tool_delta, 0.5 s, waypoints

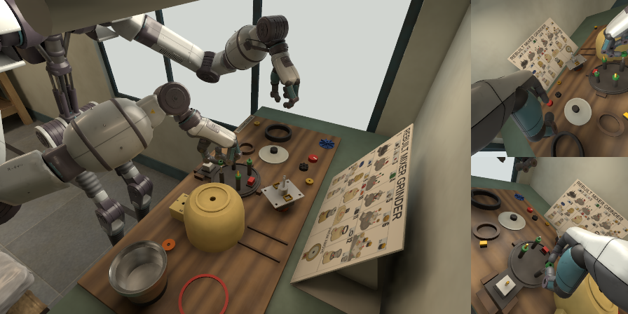R -52 518 618, -1 100 0, 99 1 -15, 3, tips 25 40 133, 27 72 135, 9 56 78. L 159 433 845, 0 100 1, -50 -1 86, 13, tips 24 -35 133, 26 -82 136, 9 -55 92. Base. Camera 629, -1 62 78, 100 2 0

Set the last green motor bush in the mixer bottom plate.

R500500513500499500497t501505497i501494497m500500500 L500500500500500500501t500500500i500499500m500500500 B500500500
